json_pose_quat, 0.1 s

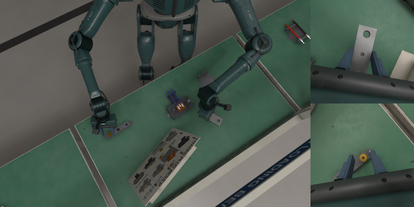R 629 -329 59, 44 2 -90, 4 -100 0, 39. L 563 179 92, 19 28 -94, 82 -57 -1, 41. Base. Camera 806 -110 1117, -29 2 -96, 3 100 1
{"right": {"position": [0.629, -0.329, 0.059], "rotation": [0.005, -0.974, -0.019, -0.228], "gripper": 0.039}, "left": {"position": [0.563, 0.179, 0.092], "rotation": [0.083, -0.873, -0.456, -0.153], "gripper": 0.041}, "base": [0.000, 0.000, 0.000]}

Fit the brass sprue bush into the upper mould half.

{"left": {"position": [0.554, 0.160, 0.097], "rotation": [0.094, -0.832, -0.527, -0.145], "gripper": 0.031}}
